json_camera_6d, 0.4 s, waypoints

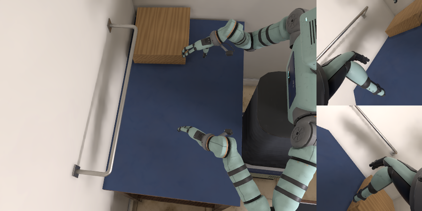R 162 -224 1318, -28 41 87, -95 -1 -31, 81, tips 12 -11 103, 18 89 104, 3 90 105. L 134 124 1221, -17 22 96, 83 56 2, 81, tips 13 11 103, 18 -88 105, 3 -90 105. Base. Camera 1364, -9 -38 -92
{"right": {"position": [0.162, -0.224, 1.318], "rotation": [0.121, 0.914, -0.388, -0.951, -0.005, -0.308], "gripper": 0.081, "thumb": [0.012, -0.011, 0.103], "index": [0.018, 0.089, 0.104], "middle": [0.003, 0.090, 0.105]}, "left": {"position": [0.134, 0.124, 1.221], "rotation": [0.532, -0.800, 0.276, 0.829, 0.559, 0.024], "gripper": 0.081, "thumb": [0.013, 0.011, 0.103], "index": [0.018, -0.088, 0.105], "middle": [0.003, -0.090, 0.105]}, "base": [0.000, 0.000, 0.000]}

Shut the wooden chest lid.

{"done": true}
